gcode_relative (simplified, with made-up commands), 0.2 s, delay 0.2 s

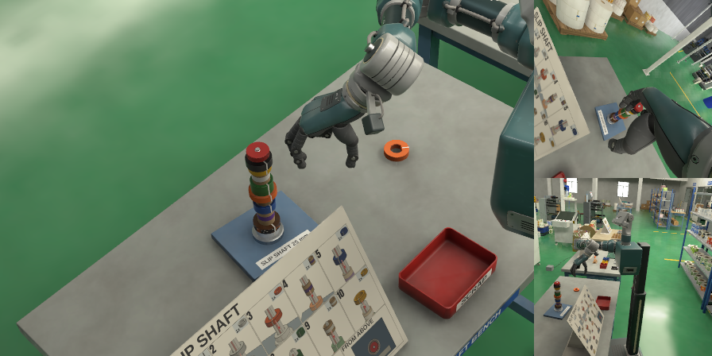R 395 82 344, -1 -1 -100, 94 33 -1, 64, tips 15 7 124, 24 85 126, 6 87 125, -10 40 66, -21 39 60. Base. Camera -86 976 1396, 38 -57 -73, -87 -48 -8

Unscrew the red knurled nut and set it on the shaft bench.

G91 G1 X13.3 Y-5.6 Z-2.2 A-0.3 B0.0 C-8.6 S56.4
M100 (thumb) -0.9 0.2 -0.1
M100 (index) -1.1 0.5 0.0
M100 (middle) 0.0 -1.4 0.0
M100 (ring) 0.1 -0.1 1.0
M100 (little) -0.4 1.0 0.2
